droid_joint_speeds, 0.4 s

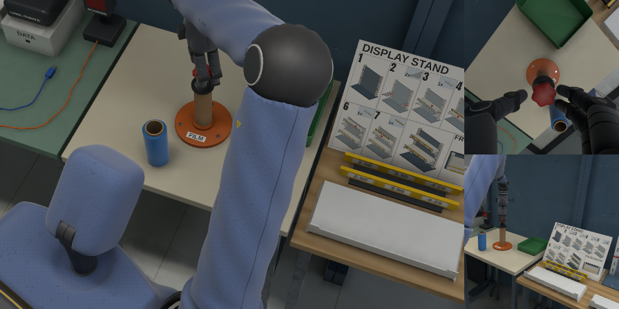R joints 152 -4 -126 102 -34 51 -34, 608 207 223, 0 1 -100, -54 -84 0, 52, tips 0 -38 176, 15 37 178, -15 36 178. Torso joints 451. Camera -167 -453 1445, 44 31 -84, 62 -79 2

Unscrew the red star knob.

[-0.22, 0.12, 0.28, -0.04, -0.52, -0.11, 1.77, 0.66, 0.000, 0.000, 0.000, 0.000, 0.000, 0.000, 0.000, 0.000, 0.000, 0.000]
